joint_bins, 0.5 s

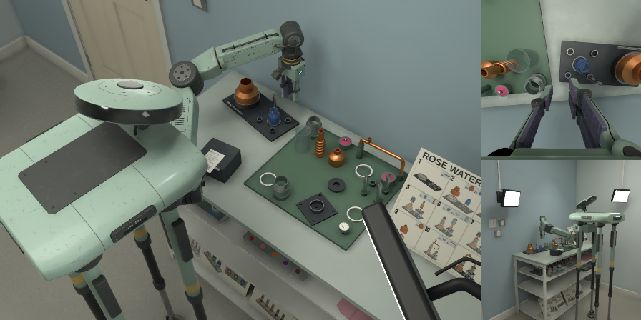R joints -53 108 80 83 -107 -102 -33, 769 88 175, 0 0 -100, 0 100 0, 28. Torso joints 598. Base. Camera -257 -909 1442, 41 53 -75, 74 -67 -7

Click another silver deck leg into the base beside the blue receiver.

160 133 132 149 119 139 76 67 128 128 128 128
